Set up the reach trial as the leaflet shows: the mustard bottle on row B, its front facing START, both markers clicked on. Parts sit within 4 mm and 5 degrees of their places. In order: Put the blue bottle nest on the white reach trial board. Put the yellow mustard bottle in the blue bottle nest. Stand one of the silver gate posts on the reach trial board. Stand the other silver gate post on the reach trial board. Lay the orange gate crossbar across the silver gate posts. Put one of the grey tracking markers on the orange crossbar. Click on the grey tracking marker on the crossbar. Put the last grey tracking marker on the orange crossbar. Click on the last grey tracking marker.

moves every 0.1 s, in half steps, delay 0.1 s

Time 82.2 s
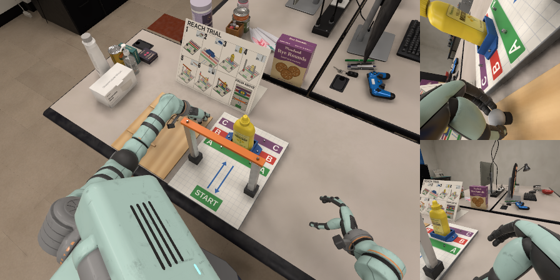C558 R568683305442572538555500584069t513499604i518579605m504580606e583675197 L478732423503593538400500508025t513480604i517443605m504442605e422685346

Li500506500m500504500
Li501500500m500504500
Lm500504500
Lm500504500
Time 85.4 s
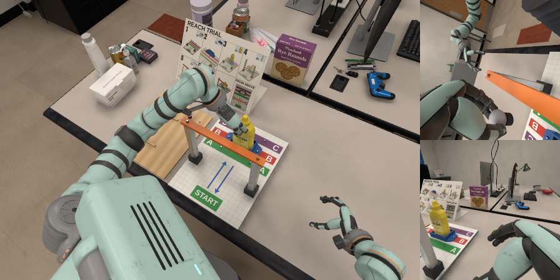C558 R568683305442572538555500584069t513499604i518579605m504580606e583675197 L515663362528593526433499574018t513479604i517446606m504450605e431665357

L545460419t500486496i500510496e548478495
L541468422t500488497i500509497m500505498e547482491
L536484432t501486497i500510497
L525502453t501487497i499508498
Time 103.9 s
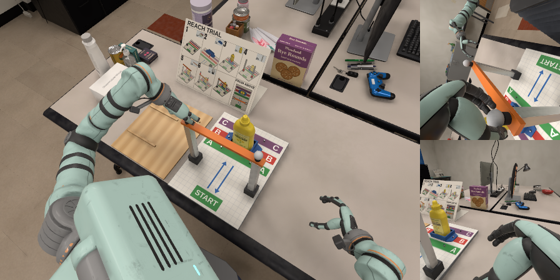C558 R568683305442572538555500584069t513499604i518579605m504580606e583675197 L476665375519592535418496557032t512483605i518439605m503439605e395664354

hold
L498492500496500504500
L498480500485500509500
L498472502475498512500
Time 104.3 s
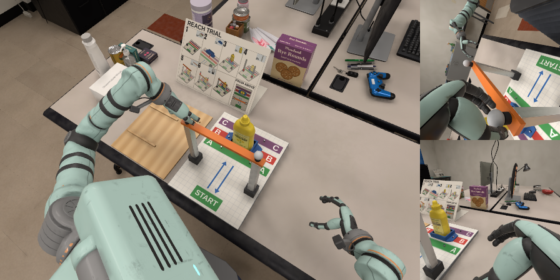C558 R568683305442572538555500584069t513499604i518579605m504580606e583675197 L476664376518593533418495557032t513483605i518439605m503439605e395663354

L496470504473498514500
L496478502481500511500
L496488500492500503500
L498494498
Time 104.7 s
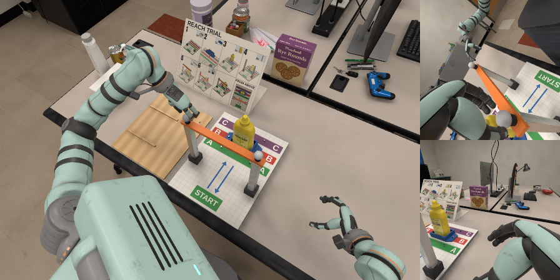C558 R568683305442572538555500584069t513499604i518579605m504580606e583675197 L475659376508598517418497557032t513483605i518439605m503439605e398653358

Le508508501
hold
hold
hold
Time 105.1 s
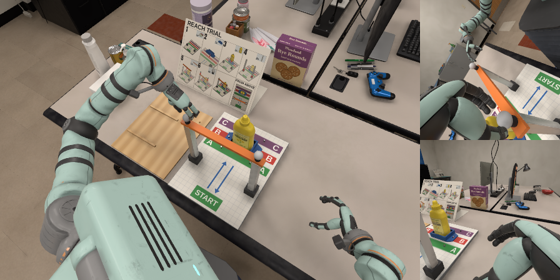C558 R568683305442572538555499584069t513499604i518579605m504580606e583675197 L475659376508598516418498557032t513483605i518439605m503439605e399653358

L496496498t500494500i500505500m500505500
hold
L494496498498500500500i500505500m500505500
Lt500495500i500505500m500505500
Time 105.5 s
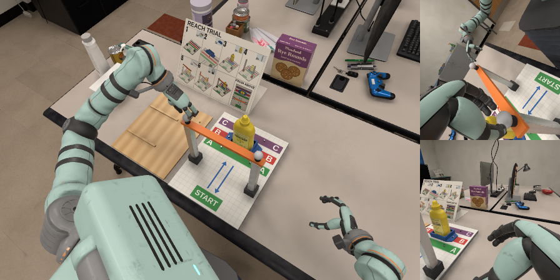C558 R568683305442572538555499584069t513499604i518579605m504580606e583675197 L475659376508598516418498557023t513479605i518443605m503443605e398653358

L498496500500500500500t500496500i500505500m500505500
Lt500496500i500505500m500505500
L498498498t500495500i500505500m500505500
L498502498t499495500i500505500m500505500
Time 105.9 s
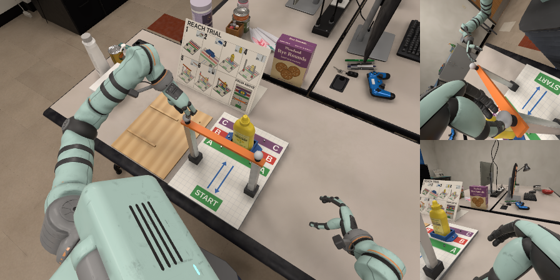C558 R568683305442572538555500584069t513499604i518579605m504580606e583675197 L474659376508599515418498557013t513474605i518448605m503448605e398653358

L498504498t499495500i500505500m500505500
L498506498t500495500i500505500m500505500
L498506498t500495500i500506500m500505500
L498508498t500498500i500501500m501500500
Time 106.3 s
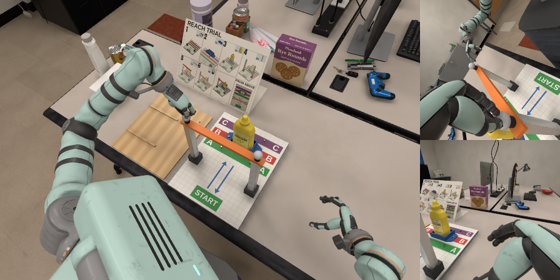C558 R568683305442572539555499584069t513499604i518579605m504580606e583675197 L474660376508599515418498557002t512469605i518454606m503454605e398654358

L498512500t501492497i500504498m501501499
L498514502t501489497i500506498m500504499
L498518504i500505498
L498498502500500500500
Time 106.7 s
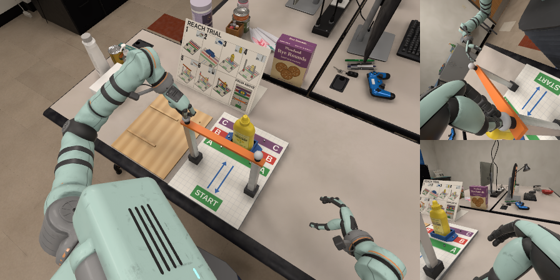C558 R568683304442572539555499584069t513499604i518579605m504580606e583675197 L475660375509598515418499557000t512469605i518458605m503456605e398654358

hold
Lt502491497m501504499
L496502500t502491497i499503499
hold
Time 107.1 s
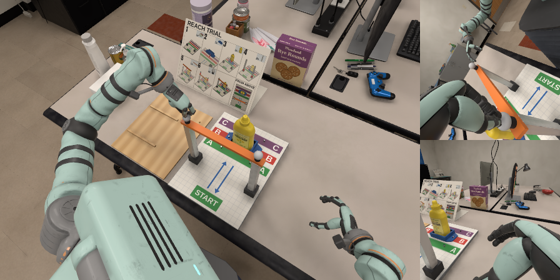C558 R568683305442572538555500584069t513499604i518579605m504580606e583675197 L475660376509598515418499557000t512466605i518461605m503458605e398654358

hold
L498500502
L496488502t501496499i500499500m500498500
L494470502t501513501i501482503m499482502
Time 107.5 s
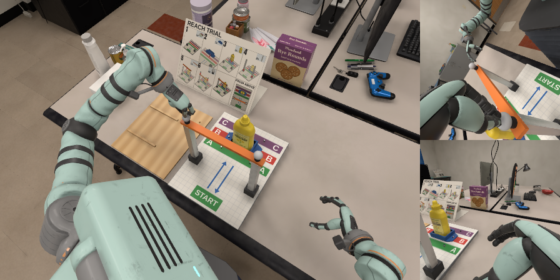C558 R568683305442572539555500584069t513499604i518579605m504580606e583675197 L475660376509598515418499557000t511466605i517459605m504458605e398654358

L480454501t501531501i501465502m500466501
L462446500t501534499i501464500m500466499
L442450502t501525499i500475498
L426460505i500486497
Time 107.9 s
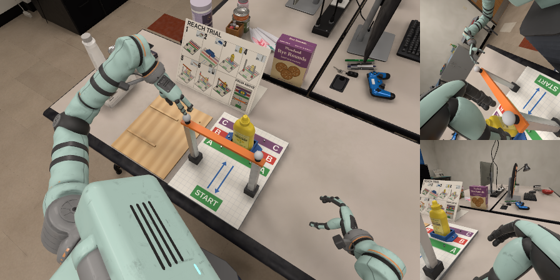C558 R568683305442572539555499584069t513499604i518579605m504580606e583675197 L469650376509598515418498557054t513494606i518430608m503425606e395647358

L417470509i500492497
L417480509m500499500e447484475
L426496505e453494475
L440512504e461502478
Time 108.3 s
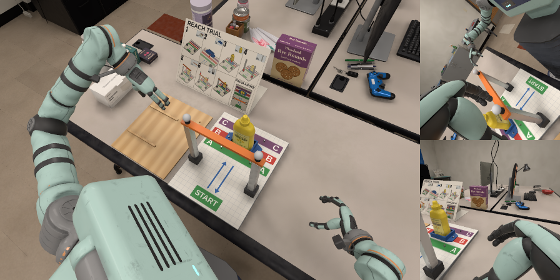C558 R568683305442572539555499584069t513499604i518579605m504580606e583675197 L451644378509598516418499557069t513502605i518421606m503420605e383642353

L464522502
L484522501500500502500
L494514500
hold
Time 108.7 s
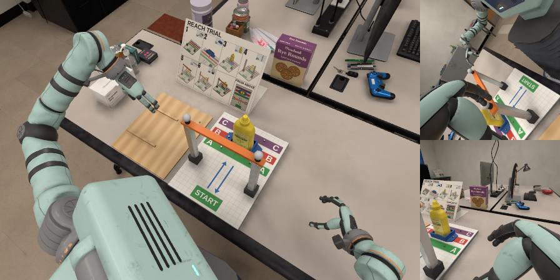C558 R568683305442572538555499584069t513499604i518579605m504580606e583675197 L444649379509598515418499557070t513502605i518419605m503419605e376643349

hold
hold
hold
hold
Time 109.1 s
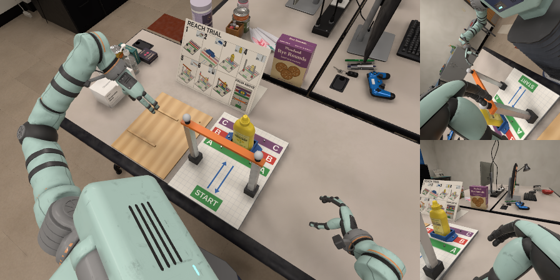C558 R568683305442572538555499584069t513499604i518579605m504580606e583675197 L444650379509598515418498557070t513502605i518419605m503419605e376644349

hold
hold
hold
hold
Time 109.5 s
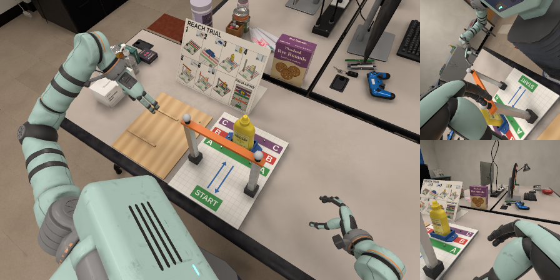C558 R568683305442572538555500584069t513499604i518579605m504580606e583675197 L444650379508598515418498557070t513502605i518419605m503419605e376644349

done
